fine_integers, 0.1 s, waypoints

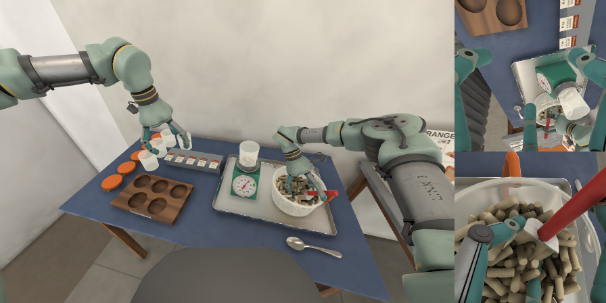R 463 -323 865, -50 -44 -74, -69 73 3, 83, tips 0 -14 148, 61 33 147, -52 39 146. L 514 184 1069, 11 -15 -98, 99 13 9, 96, tips 0 56 147, 48 -28 147, -49 -28 147. Base. Head 0 40. Camera 110 0 1369, 76 0 -65, 0 -100 0
46290,-32318,86497,9113,-22551,3072,8341,0,-1439,14830,6135,3300,14654,-5189,3924,14604,51387,18423,106911,19655,22169,-615,9611,0,5623,14651,4828,-2798,14657,-4860,-2811,14658,0,0,0,-2,6991

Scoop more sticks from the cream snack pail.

48559,-30864,85761,9633,-24253,2861,8372,0,1174,13344,6453,4291,14669,-5689,2424,14704,51409,18361,106921,19668,22175,-603,9650,0,5594,14645,4857,-2819,14657,-4886,-2837,14657,-7,-17,4,11,6991
